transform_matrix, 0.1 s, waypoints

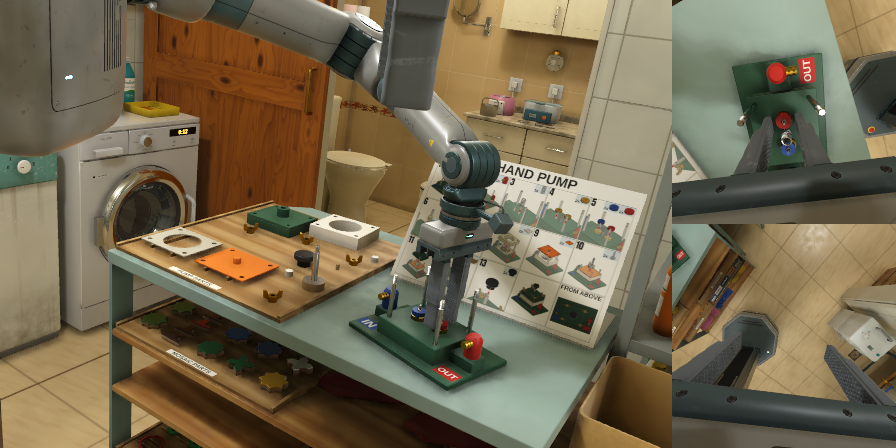R 435 -290 496, 0 0 -100, 0 -100 0, 128. L 592 273 66, 0 0 -100, -74 -68 0, 34. Camera 411 -687 530, -1 95 -32, 99 5 11
right matrix: 1.000 0.000 -0.002 0.435 0.000 -1.000 0.001 -0.290 -0.002 -0.001 -1.000 0.496; gripper: 0.128
left matrix: 0.675 -0.738 -0.004 0.592 -0.738 -0.675 0.001 0.273 -0.004 0.002 -1.000 0.066; gripper: 0.034

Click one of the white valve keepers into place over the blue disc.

right matrix: 1.000 0.000 -0.002 0.435 0.000 -1.000 0.002 -0.290 -0.002 -0.002 -1.000 0.496
left matrix: 0.669 -0.743 -0.003 0.588 -0.743 -0.669 0.002 0.284 -0.004 0.000 -1.000 0.133; gripper: 0.029
